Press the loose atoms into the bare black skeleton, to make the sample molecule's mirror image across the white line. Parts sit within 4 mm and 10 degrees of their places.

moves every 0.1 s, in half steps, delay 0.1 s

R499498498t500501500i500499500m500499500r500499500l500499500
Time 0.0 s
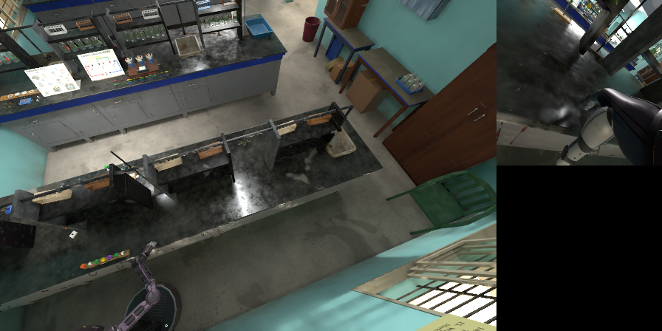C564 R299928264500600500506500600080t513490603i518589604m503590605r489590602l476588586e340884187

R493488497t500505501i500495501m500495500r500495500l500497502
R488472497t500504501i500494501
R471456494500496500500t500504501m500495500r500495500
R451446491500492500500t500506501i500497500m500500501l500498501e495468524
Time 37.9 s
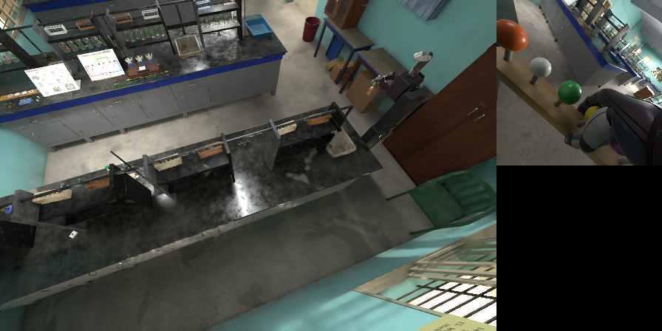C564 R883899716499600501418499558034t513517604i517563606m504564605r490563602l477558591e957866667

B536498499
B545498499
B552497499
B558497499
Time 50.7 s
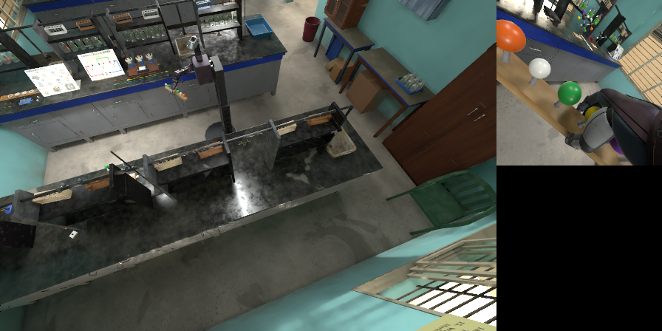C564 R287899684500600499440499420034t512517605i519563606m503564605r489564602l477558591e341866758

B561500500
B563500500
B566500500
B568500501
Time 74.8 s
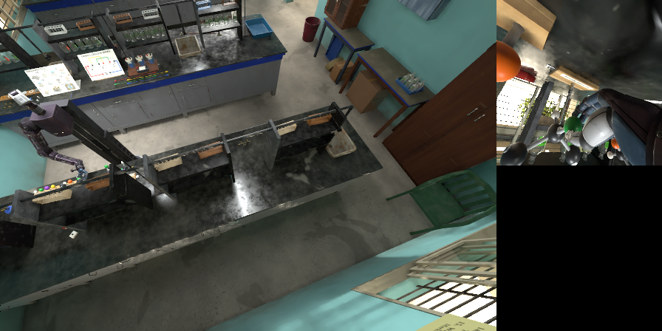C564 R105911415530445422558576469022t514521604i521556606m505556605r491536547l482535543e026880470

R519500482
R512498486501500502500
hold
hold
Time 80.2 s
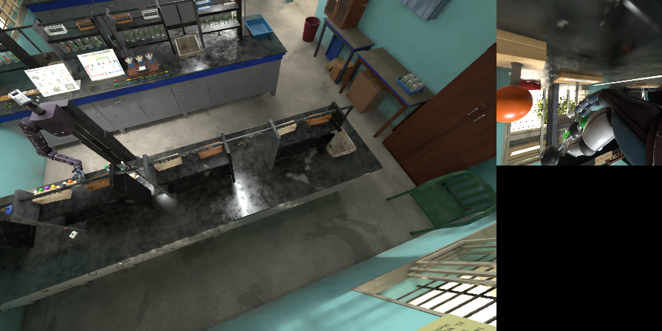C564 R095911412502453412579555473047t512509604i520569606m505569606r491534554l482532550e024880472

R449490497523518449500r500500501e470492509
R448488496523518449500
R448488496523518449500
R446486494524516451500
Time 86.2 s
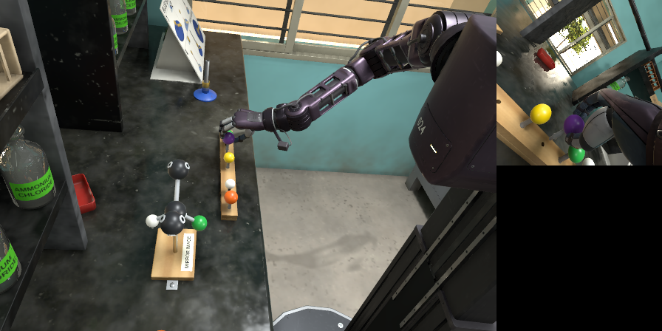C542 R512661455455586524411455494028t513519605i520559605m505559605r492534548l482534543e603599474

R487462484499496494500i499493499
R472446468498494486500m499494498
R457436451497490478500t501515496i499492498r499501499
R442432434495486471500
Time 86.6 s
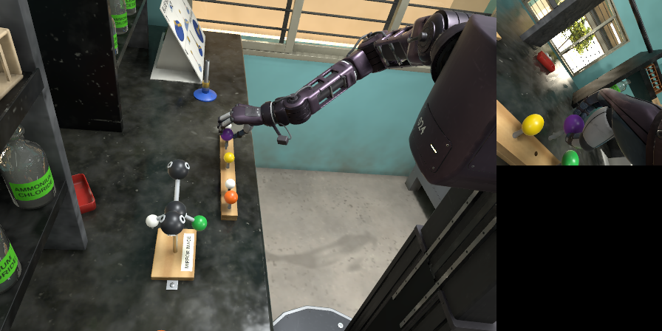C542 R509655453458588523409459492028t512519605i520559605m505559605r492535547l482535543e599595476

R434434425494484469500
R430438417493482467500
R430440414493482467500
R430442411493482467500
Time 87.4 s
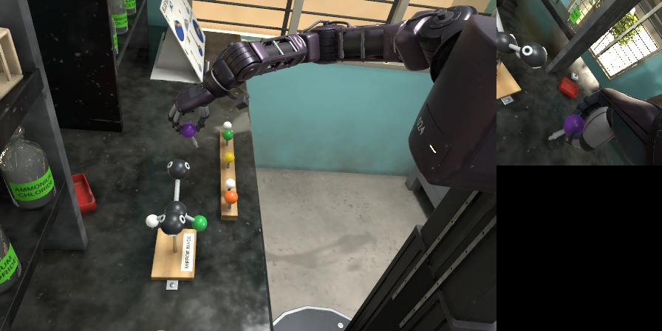C542 R484633422496599511404499474028t512519604i520559605m505559605r491536547l482535542e561591465

R434454407493482467500e390440410
R435456405493482467500e394420401
R441460407493484467500e407418388
R452468416495484468500e425428379
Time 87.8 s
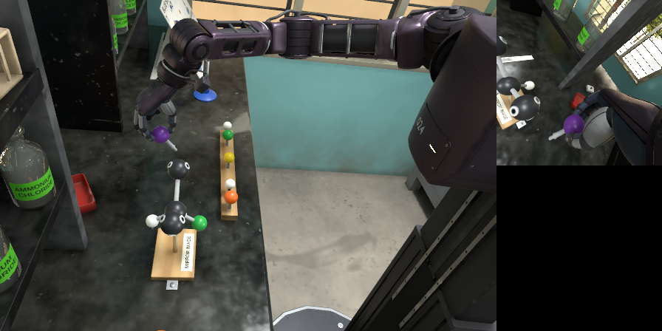C542 R471624403519598507410520461028t512519604i520559605m505559605r491536547l482535542e539581447

R469478427495486473500e445444385
R491492450496492482500e471468426
R510504472498496493500e491492475
Re500502503
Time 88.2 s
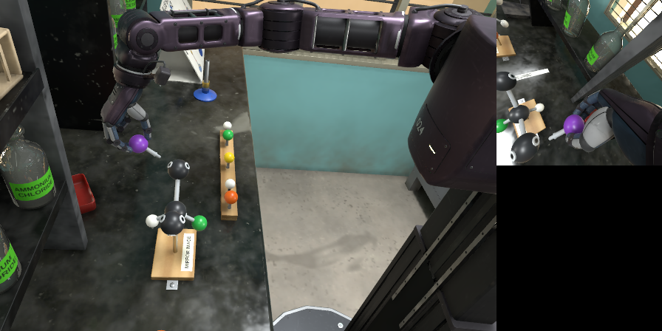C542 R465619389537593507420535452028t512519604i520559605m505559605r491536547l482535542e527569426

R508504499
hold
hold
hold
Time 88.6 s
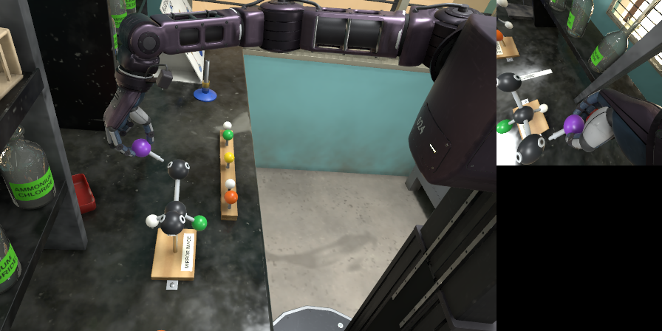C542 R466620388537593506420535451028t512519604i520559605m505559605r491536547l482535542e528570426

hold
hold
hold
hold
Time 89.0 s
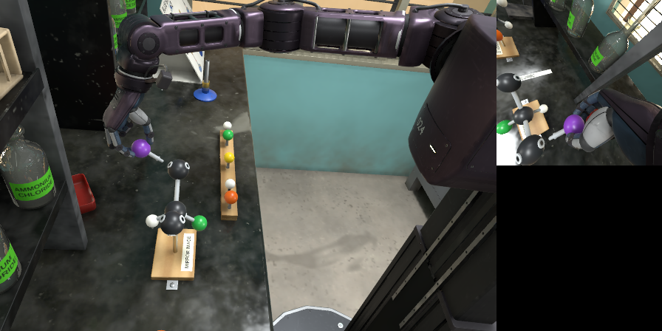C542 R466620388537593506420535452028t512519604i520559605m505559605r491536547l482535542e528570427

hold
hold
R505498497
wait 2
R501498498
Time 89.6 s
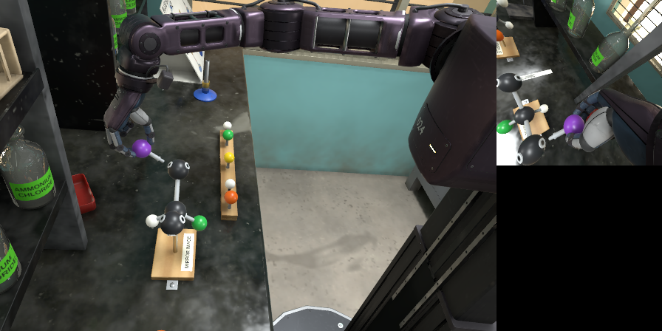C542 R466620388537593507420535451028t512519604i520559605m505559605r491536547l482535542e528570427

R501500498t500516496m501493497
R508502496503498500500t500517495i499491498m501492497
R518506494504496501500
R519508495t502517495e503496515
R515506497e502492514
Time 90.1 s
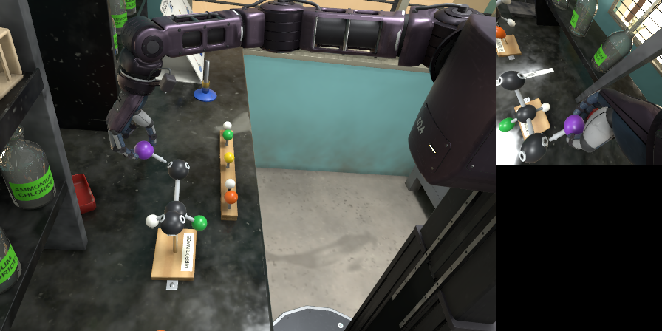C542 R468621387537593509421536451027t511519604i520559605m506559605r491536547l482535542e528570428

R513504500e501496511
R511506499e503502510
R511506499
R511506499
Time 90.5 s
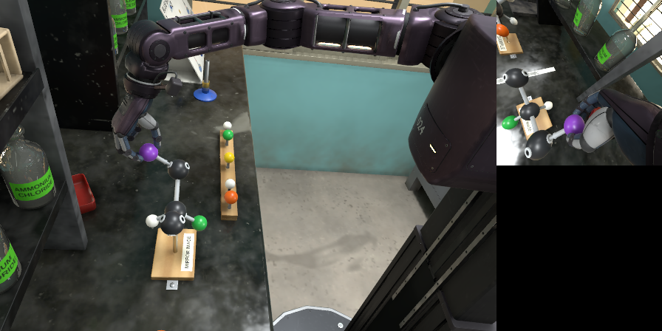C542 R470622388536593509421536451027t511519604i520559605m506560605r491536547l482535542e529569430

R511506499501498498500
R511506499
R511504499t503516496m499491497
hold
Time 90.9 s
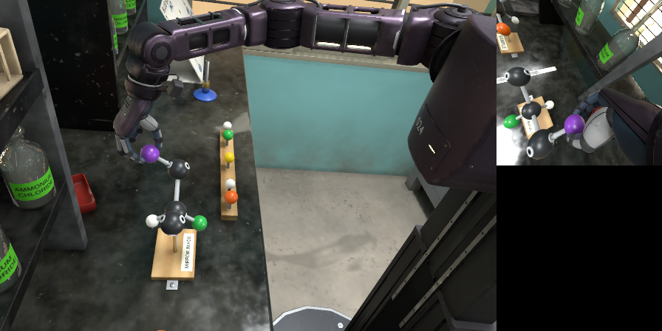C542 R471623388537593509421536450027t511520604i520559605m506560605r491536547l482535542e529570431

R508504499
hold
hold
R511504499t504525492i498486496m500487495
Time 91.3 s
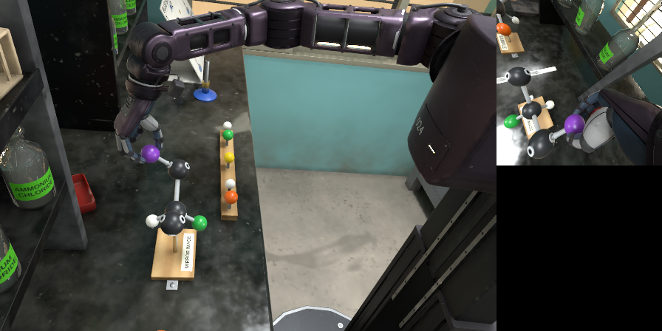C542 R471623388537593509421536450027t512520604i520559605m505560605r491536547l482535542e529570432

R514506501t505529489i498483495m499484494
R519508502t505530489
R522510502
R523512500i498482495
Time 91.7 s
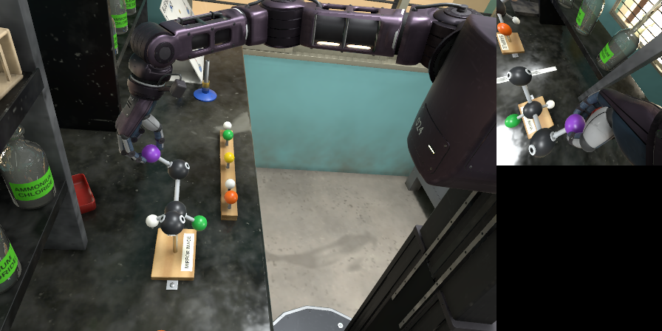C542 R471623388536593509421536450026t512521604i519560605m504560604r491536547l482535542e529570433

R520512501
R517510501
R518510499
hold
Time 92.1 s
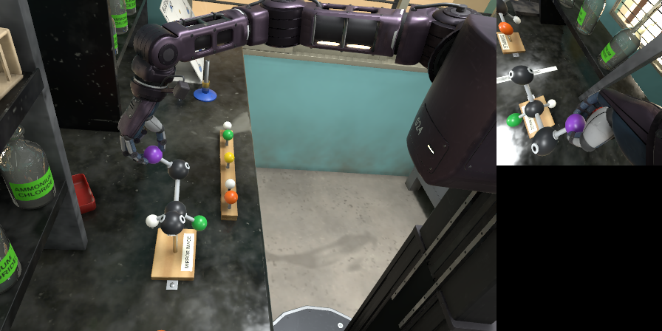C542 R472624388536593509421535450026t512522604i519560605m504561604r491536547l482535542e530570435

R517510501
hold
hold
R511510499t504524492i499484496m501486496
R507508498t503520493i499486496m501487496
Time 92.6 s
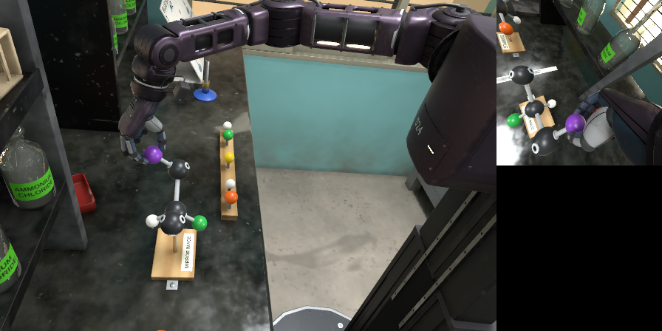C542 R472624388536593509421535450026t511522604i519561606m504561604r491536547l482535542e530570435

R502504497t503518494i500487497m501489497
R498500499t503517495i499488497
R497500498t503515496i499489498m500490498
Rt501512497i499492498m500493498
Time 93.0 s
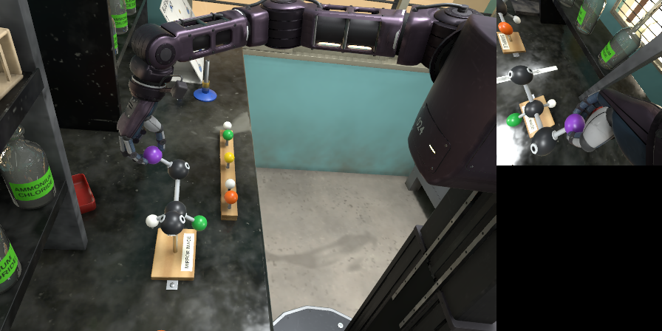C542 R472624388537592509421536450027t512521604i520560605m505561605r491536547l482535542e530570433

R500498497t500505499i500498500m500498500
Rt500500499i500502500m500502500
Rt500498500i500504500m500504500
Rt500498500i500504500m500505500
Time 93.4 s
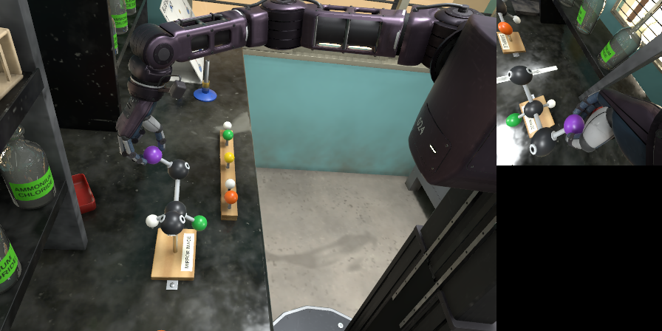C542 R472624388537592509421537450030t512519604i520561606m505562605r491536547l482535542e529570432

Ri500503500m500503500
R501496498499500502500t500498500i500502500m500501500
R498482499498500506500m500499500
R499464504494500513500t500497500r500499501l500500501
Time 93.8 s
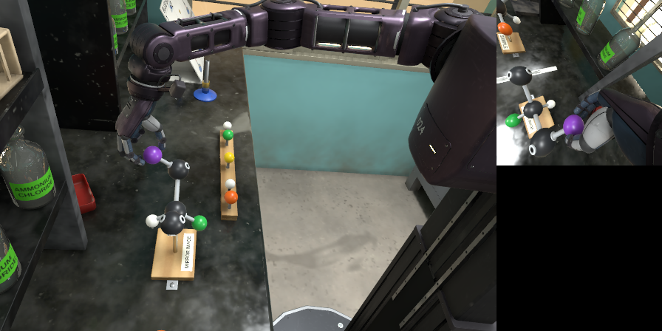C542 R471623388537593509421536450035t512517604i520565606m505565605r491536547l482535542e529570432

R510450513492500527500r501498503l501498502
R529448525486500537500r500499505l500499503
R550456537484498546500l501499505
R568472546482498549500r500500502l500499504e587506625
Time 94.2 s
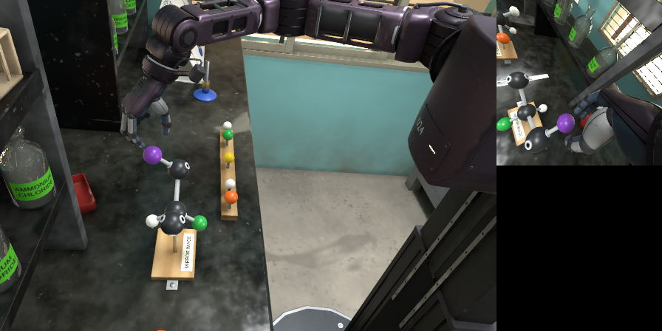C542 R473614391517598503416516448038t512514604i520565606m505564605r492534550l482534545e534568444

R582494552480498551500i500499500m501501500r500501503
R590512553479498552500l500499502
R596534556480498548500t501500500
R596552553482498545500r500500502
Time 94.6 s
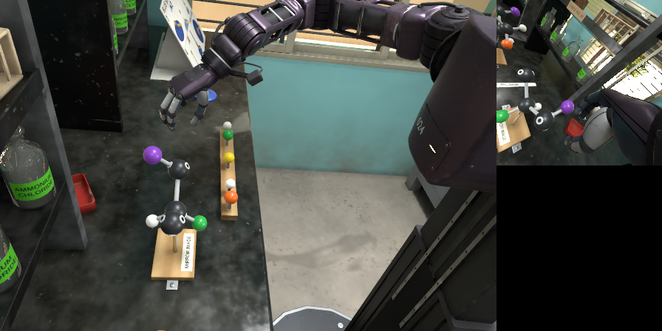C542 R488614402482598490417479448038t512514604i520564606m506565605r491535553l482532549e554571468

R590568551486498534500l501500501
R584578546490498525500
R576588542494498513500r500499501
R569594539
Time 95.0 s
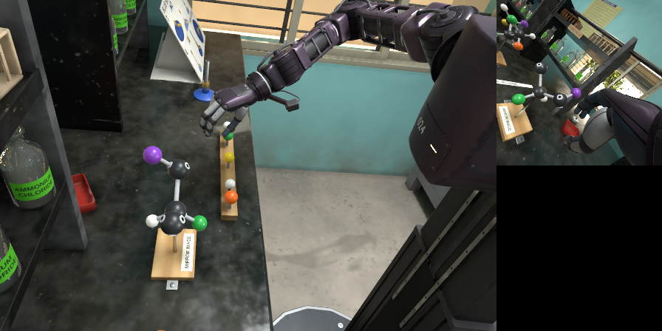C542 R502624411462591482424458450038t513514604i520564606m506565605r492535555l482532550e579579479

R557598535
R548598530
R538590523
R526578515
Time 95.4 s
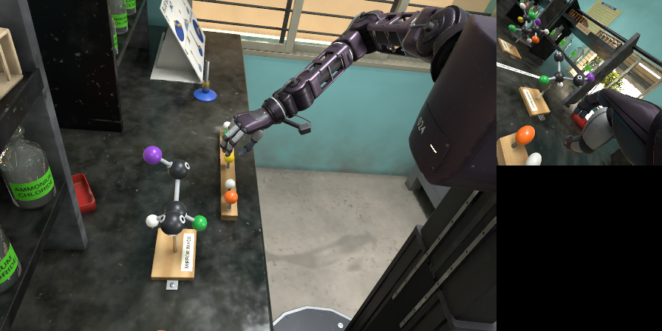C542 R515645418460590480426456450038t513514604i520564606m506565605r492534556l482532550e592586480

R514558508
R506540502
R501520498
R500508497
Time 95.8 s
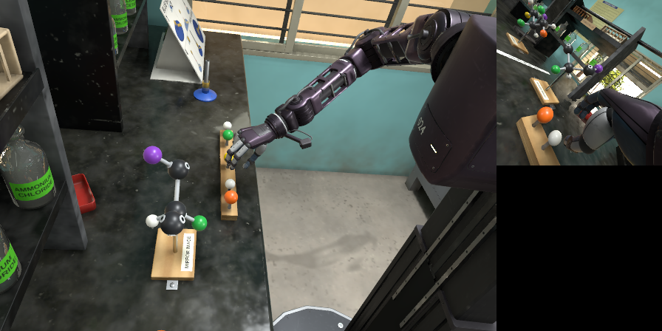C542 R518656420460590480426456450038t513514604i520564606m506565605r492534556l482532550e598594477

hold
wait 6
R497500498
hold
hold
